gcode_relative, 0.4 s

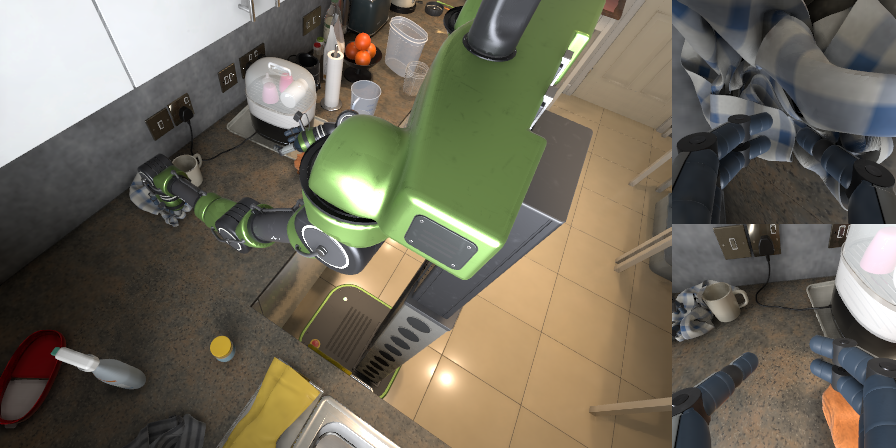R 498 -138 1131, 82 0 -57, 0 -100 0, 45, tips 0 -32 145, 12 31 146, -12 31 146. L 757 187 942, 61 1 -79, -79 -1 -61, 21, tips 0 20 145, 12 -18 147, -12 -19 147. Base. Camera -16 473 1903, 23 -49 -84, -84 -54 9

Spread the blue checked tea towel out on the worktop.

T1 G91 G1 X0.0 Y0.0 Z0.0 A0.0 B0.0 C0.0 S45.6
T2 G91 G1 X14.1 Y-2.1 Z-0.4 A0.0 B0.0 C0.0 S21.9
